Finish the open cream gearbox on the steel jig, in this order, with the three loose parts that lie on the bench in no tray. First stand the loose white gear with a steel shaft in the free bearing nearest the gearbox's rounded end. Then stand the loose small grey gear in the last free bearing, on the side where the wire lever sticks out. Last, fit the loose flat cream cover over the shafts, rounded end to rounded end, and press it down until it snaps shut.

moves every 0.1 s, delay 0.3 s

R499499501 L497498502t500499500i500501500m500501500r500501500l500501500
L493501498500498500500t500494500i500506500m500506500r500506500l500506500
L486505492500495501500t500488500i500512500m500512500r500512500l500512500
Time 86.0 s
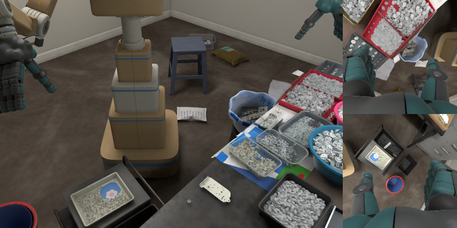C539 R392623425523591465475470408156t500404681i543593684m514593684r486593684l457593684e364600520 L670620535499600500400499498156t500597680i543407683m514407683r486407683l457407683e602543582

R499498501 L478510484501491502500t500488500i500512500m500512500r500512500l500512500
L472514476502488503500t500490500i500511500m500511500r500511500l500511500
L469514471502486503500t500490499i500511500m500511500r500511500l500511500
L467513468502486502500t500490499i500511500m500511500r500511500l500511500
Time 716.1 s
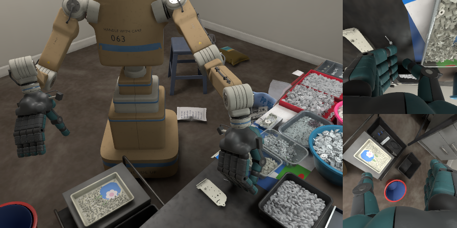C539 R392674426522588457475463411156t500404681i543593684m514593684r486593684l457593684e356663518 L563673380516588456587508549013t500521681i543482684m514482684r486482684l457482684e541626492

L498501504
L496502506499498500500
L495502506
L495502505
L495502504500498499500
L495502504
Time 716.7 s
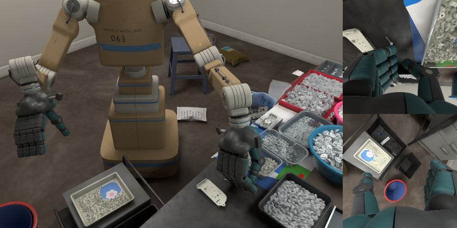C539 R392674426522588457475463411156t500404681i543593684m514593684r486593684l457593684e356663518 L563673381517588455586509550013t500521681i543482684m514482684r486482684l457482684e542628492

L495502504501499500500
L496502504501498500500
L495502505500498500500
L495502505i500497503
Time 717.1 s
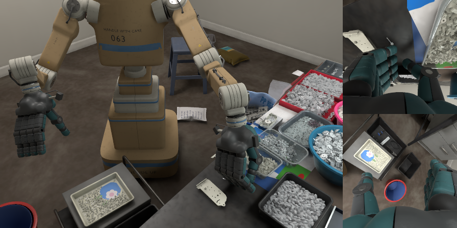C539 R392674426522588457475463411156t500404681i543593684m514593684r486593684l457593684e356663518 L561673381518588456585508552013t500521681i543482684m514482684r486482684l457482684e541630493

L497502504500499500500
hold
hold
Li500497502
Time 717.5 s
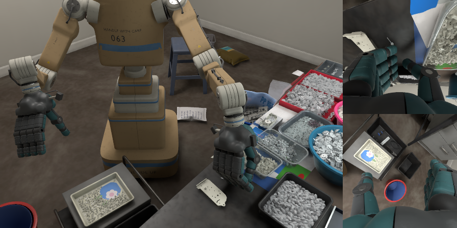C539 R392674426522588457475463411156t500404681i543593684m514593684r486593684l457593684e356663518 L560673382519588456584509553013t500521681i543482684m514482684r486482684l457482684e541631493

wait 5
L500502504
L501503505500499500500
L500503505500498500500
L498503505i500498502
L496503505501499499500
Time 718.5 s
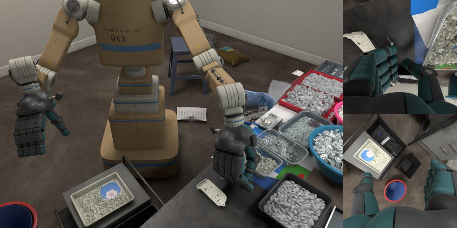C539 R392674426522588457475463411156t500404681i543593684m514593684r486593684l457593684e356663518 L560673382519588456584509554013t500521681i543482684m514482684r486482684l457482684e541631493

L496503504501498499500
L496503504
L495503504500499500500
L495503504500498500500
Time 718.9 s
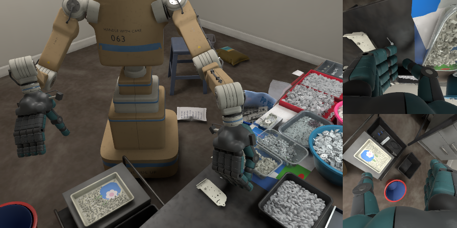C539 R392674426522588457475463411156t500404681i543593684m514593684r486593684l457593684e356663518 L560673383520588457583509556013t500521681i543482684m514482684r486482684l457482684e541632494

L495503504
hold
hold
hold
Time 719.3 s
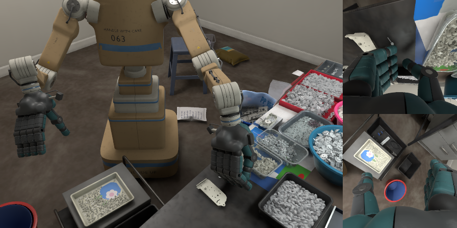C539 R392674426522588457475463411156t500404681i543593684m514593684r486593684l457593684e356663518 L559673384521588457581509558013t500521681i543482684m514482684r486482684l457482684e540633494

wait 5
L499503504
L500504505500499500500
L500504505
L498504505501499500500
L497504505501499499500i500498502
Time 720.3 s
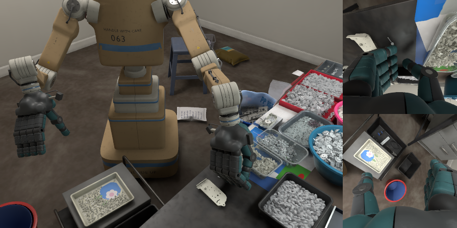C539 R392674426522588457475463411156t500404681i543593684m514593684r486593684l457593684e356663518 L558673384521588457581509558013t500521681i543482684m514482684r486482684l457482684e540633494

L496504504501499499500
L495504504
L495504504500499500500
L495504504
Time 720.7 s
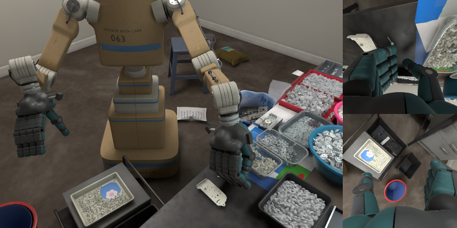C539 R392674426522588457475463411156t500404681i543593684m514593684r486593684l457593684e356663518 L558673384522588457580509559013t500521681i543482684m514482684r486482684l457482684e540634494

L495504504501499500500
hold
hold
hold
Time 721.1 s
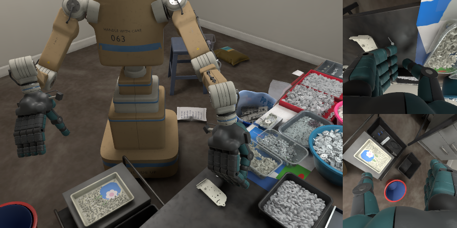C539 R392674426522588457475463411156t500404681i543593684m514593684r486593684l457593684e356663518 L557673385522588457579509560013t500521681i543482683m514482683r486482683l457482683e539635494

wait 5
L497503504
L496502504
L496501504
L496501504
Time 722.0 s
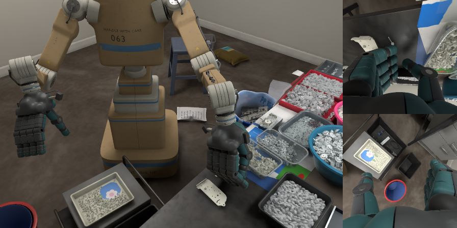C539 R392674426522588457475463411156t500404681i543593684m514593684r486593684l457593684e356663518 L556673385522588458579509561013t500521681i543482683m514482683r486482683l457482683e539635494

L495501504
L495501504
L496501504
L496501504
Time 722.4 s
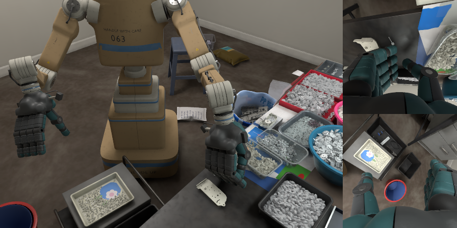C539 R392674426522588457475463411156t500404681i543593684m514593684r486593684l457593684e356663518 L555673386522588458579509561013t500521681i543482683m514482683r486482683l457482683e538636494

L496501504
L496501504
hold
hold
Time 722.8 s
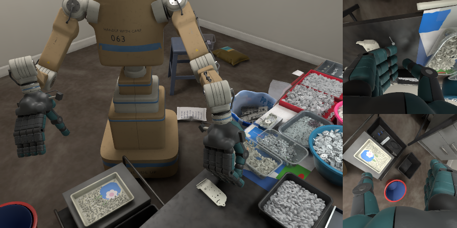C539 R392674426522588457475463411156t500404681i543593684m514593684r486593684l457593684e356663518 L553673386522588458579509561013t500521681i543482683m514482683r486482683l457482683e538637495

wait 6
L498501503
L496501503
L496501504
L496501504
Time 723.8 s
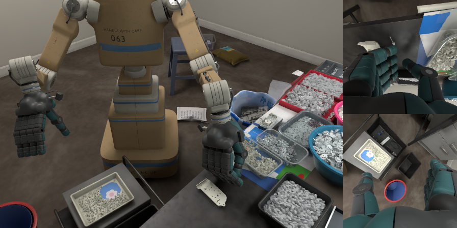C539 R392674426522588457475463411156t500404681i543593684m514593684r486593684l457593684e356663518 L552673387522588458579509561013t500521681i543482683m514482683r486482683l457482683e538637495

L497501504
L496501504
L496501504
L496501504
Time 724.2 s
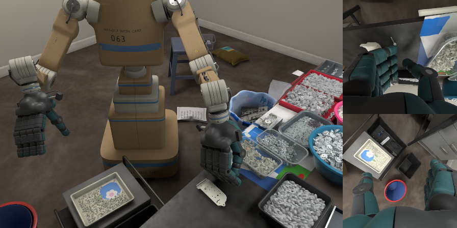C539 R392674426522588457475463411156t500404681i543593684m514593684r486593684l457593684e356663518 L551673387522588458579509561013t500521681i543482683m514482683r486482683l457482683e537638495

L497501504i500498503
L497501504
L497501503
hold
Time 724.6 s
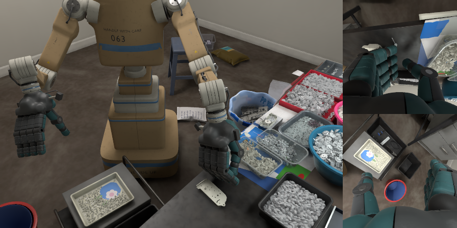C539 R392674426522588457475463411156t500404681i543593684m514593684r486593684l457593684e356663518 L550673388522588458579509561013t500521681i543482683m514482683r486482683l457482683e537639496

hold
L499501502
hold
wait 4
L500500500i500498502
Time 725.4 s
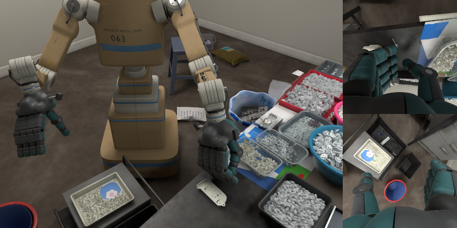C539 R392674426522588457475463411156t500404681i543593684m514593684r486593684l457593684e356663518 L549673388522588458579509561013t500521681i543482684m514482684r486482684l457482684e537640496

L502500498
L504500497
L506499498
L508499501
L509499503499499499500
L509499506
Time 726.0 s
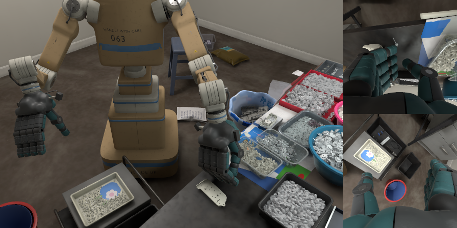C539 R391674426522588457475463411156t500404681i543593684m514593684r486593684l457593684e356663518 L550673387522588459579509561013t500521681i543482684m514482684r486482684l457482684e536638495

L507500507
L502500507
L498501505
L496501504
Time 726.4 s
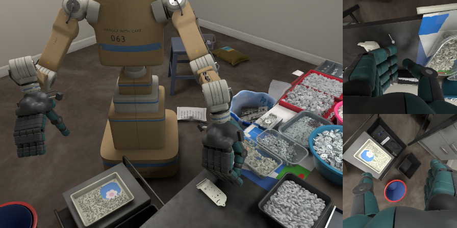C539 R392674426522588457475463411156t500404681i543593684m514593684r486593684l457593684e356663518 L553673388523588458579509561013t500521681i543482684m514482684r486482684l457482684e538638496

L495501504i500499502
L495501504
L495501503
L495501503
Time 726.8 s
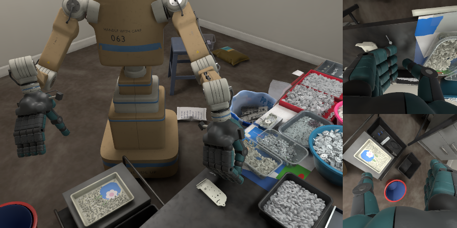C539 R392674426522588457475463411156t500404681i543593684m514593684r486593684l457593684e356663518 L553673389523588458579509561013t500521681i543482684m514482684r486482684l457482684e539640497

L495501504
L496501504
L496501503
L496501503
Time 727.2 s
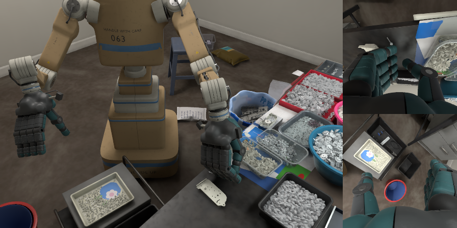C539 R392674426522588457475463411156t500404681i543593684m514593684r486593684l457593684e356663518 L551673390523588458579509561013t500521681i543482684m514482684r486482684l457482684e539641497

L496501503
hold
hold
hold
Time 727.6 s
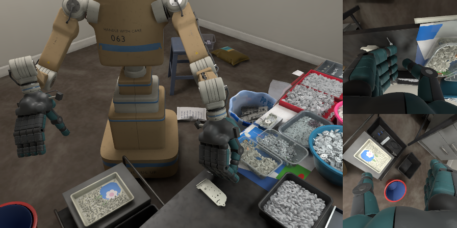C539 R392674426522588457475463411156t500404681i543593684m514593684r486593684l457593684e356663518 L550673391523588458579509561013t500521681i543482684m514482684r486482684l457482684e538642497

Li500499502
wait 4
L498501500
hold
L497501500i500499502
L496501501
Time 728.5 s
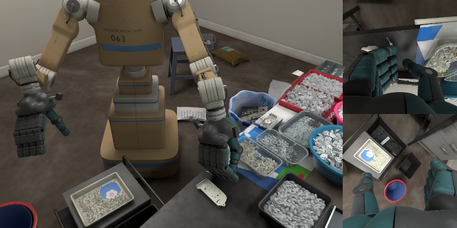C539 R392674426522588457475463411156t500404681i543593684m514593684r486593684l457593684e356663518 L550673391523588458579509561013t500521681i543482684m514482684r486482684l457482684e538642497

L495501502
L495501503
L496501503
L496501503
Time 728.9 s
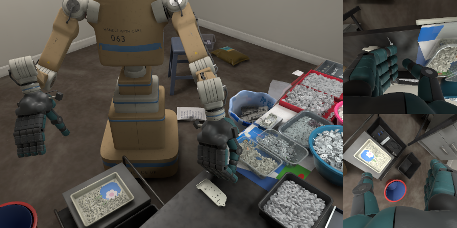C539 R392674426522588457475463411156t500404681i543593684m514593684r486593684l457593684e356663518 L549673390523588458579508561013t500521681i543482684m514482684r486482684l457482684e537642497

L496501504
L496501504
L496501503
L497501503
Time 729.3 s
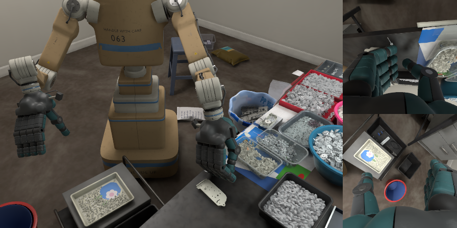C539 R392674426522588457475463411156t500404681i543593684m514593684r486593684l457593684e356663518 L548673391523588458579509561013t500521681i543482684m514482684r486482684l457482684e537643497

hold
L499501502
hold
hold
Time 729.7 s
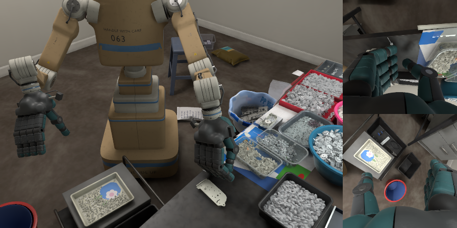C539 R392674426522588457475463411156t500404681i543593684m514593684r486593684l457593684e356663518 L546673392523588458579509561013t500521681i543482684m514482684r486482684l457482684e536643498

hold
hold
Li500499501
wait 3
L499501501
L498501500
L497501501
L496501502
L496501503
L496501504i500498502
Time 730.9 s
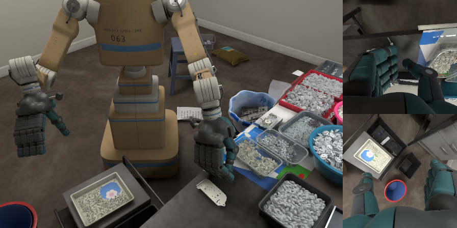C539 R392674426522588457475463411156t500404681i543593684m514593684r486593684l457593684e356663518 L546673391523588458579508561012t500521681i543483683m514483683r486483683l457483683e536643497

L496501504
L496501503
hold
hold
